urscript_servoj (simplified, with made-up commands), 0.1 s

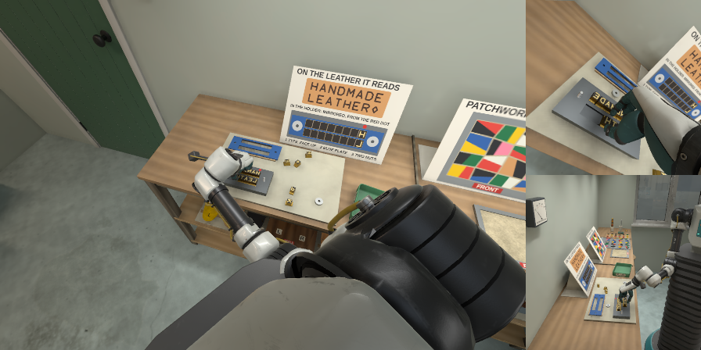R joints 12 -5 84 -36 -75 58, 481 -276 61, 0 0 -100, 58 -82 0, 9, tips 15 30 124, 15 64 125, 6 45 62, -10 43 56, -22 42 51. Torso joints 447. Base. Head -38 55. Camera 48 -48 739, 45 -36 -82, -62 -78 0
servoj([0.2058, -0.0948, 1.4715, -0.6333, -1.3144, 1.0087])
rq_move(230)
set_thumb([0.015, 0.030, 0.124])
set_index([0.015, 0.064, 0.125])
set_middle([0.006, 0.045, 0.062])
set_ring([-0.010, 0.043, 0.056])
set_little([-0.022, 0.042, 0.051])
set_torso([0.447])
set_base([0.000, 0.000, 0.0000])
set_head([-0.6713, 0.9564])

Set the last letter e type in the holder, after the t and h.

servoj([0.2147, -0.0765, 1.5131, -0.6208, -1.3824, 1.0344])
rq_move(217)
set_thumb([0.015, 0.026, 0.124])
set_index([0.015, 0.067, 0.125])
set_middle([0.006, 0.044, 0.066])
set_ring([-0.010, 0.042, 0.059])
set_little([-0.022, 0.041, 0.054])
set_base([0.000, 0.000, -0.0001])
